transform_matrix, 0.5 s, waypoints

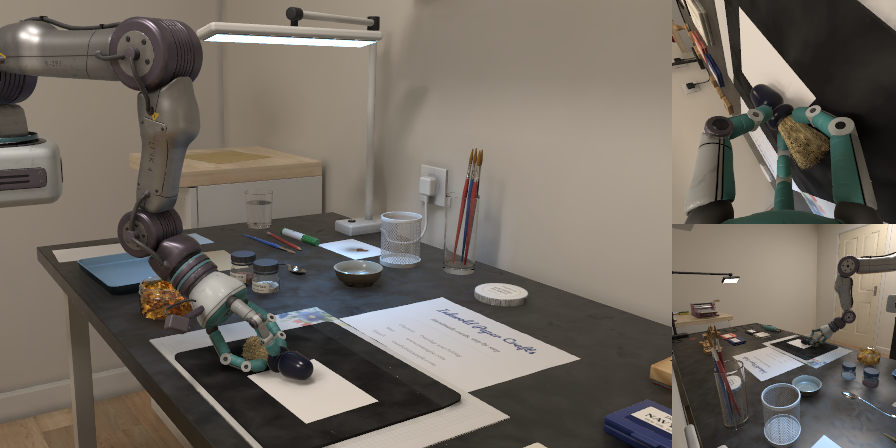R 312 -373 30, 44 -64 -63, 17 75 -64, 26, tips 0 -20 121, 14 8 120, -19 11 122. Camera -82 -1136 397, 53 82 -22, 84 -54 1
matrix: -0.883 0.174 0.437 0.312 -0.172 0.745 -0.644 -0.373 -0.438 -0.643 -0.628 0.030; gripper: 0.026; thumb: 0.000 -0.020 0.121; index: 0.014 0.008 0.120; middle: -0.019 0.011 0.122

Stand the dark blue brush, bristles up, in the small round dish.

matrix: -0.861 0.204 0.466 0.331 -0.152 0.770 -0.619 -0.360 -0.485 -0.604 -0.632 0.095; gripper: 0.013; thumb: 0.000 -0.022 0.122; index: 0.015 0.009 0.121; middle: -0.015 0.009 0.121
